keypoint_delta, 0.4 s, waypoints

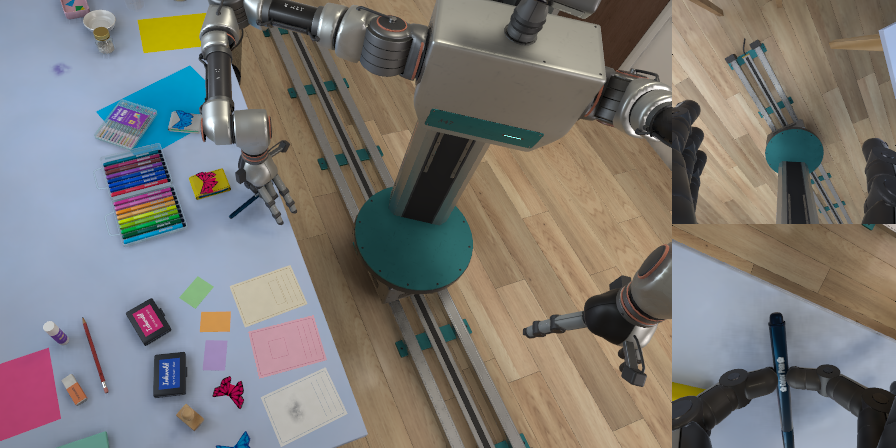R -67 1088 719, 5 100 -5, 75 -7 -66, 5, tips 0 -14 129, 23 94 136, 0 9 131, -23 93 136. L 466 748 258, 0 100 0, -98 0 19, 126, tips 0 76 145, 23 -74 147, 0 -74 147, -23 -74 147. Base. Camera 1115, 10 86 51, 99 -11 0

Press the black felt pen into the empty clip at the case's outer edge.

R418471530508500502497501505t500502499i500500500m500496499r500500500 L500500500 B500500500
